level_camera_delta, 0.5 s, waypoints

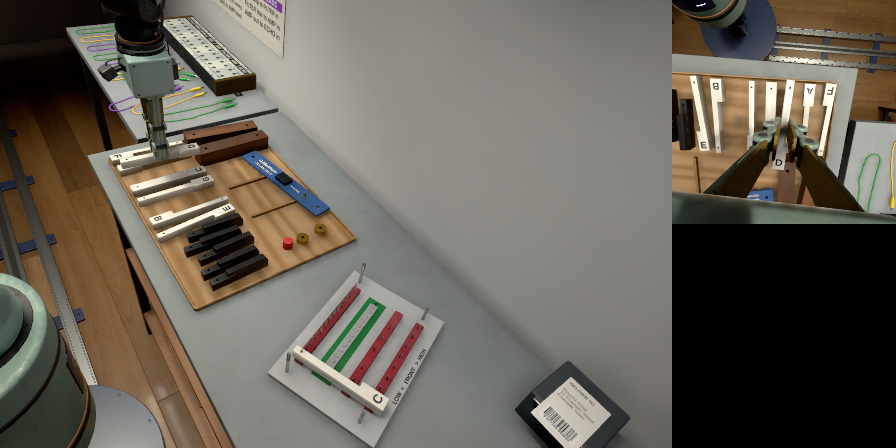R -330 641 875, 0 100 1, -52 -1 85, 13. Base. Camera 732, 9 69 72, 99 -13 0

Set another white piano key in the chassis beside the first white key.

R585466406499523500495 B500500500
